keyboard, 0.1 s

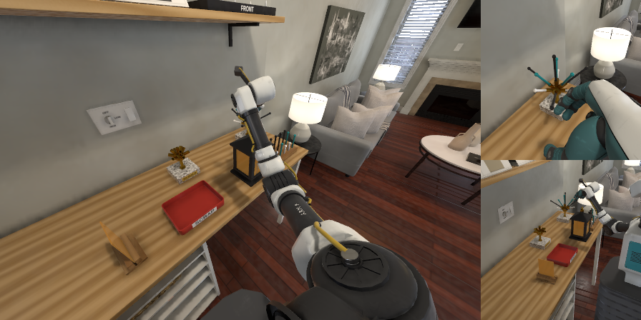R 9 281 704, -52 77 37, 49 -8 87, 42, tips 15 18 124, 24 75 125, 6 76 125, -10 40 66, -22 39 60. Base. Head -37 38. Camera 625, 0 62 78, 100 0 0

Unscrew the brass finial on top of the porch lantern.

> d8 f2 s7 k6 e3 l5
